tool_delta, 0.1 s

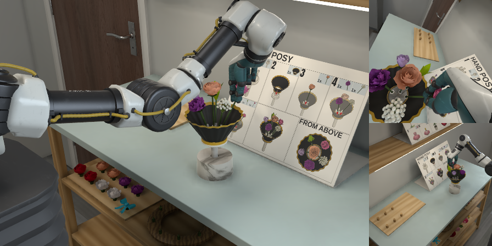R 114 488 1142, -9 99 -4, -24 2 97, 0, tips 15 40 124, 24 49 125, 6 50 125, -10 41 63, -21 39 56. Base. Camera 702, -2 44 90, 100 5 0

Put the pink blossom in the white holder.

R503499501499497500500t500503499i500500500m500498499r500500500l500500500
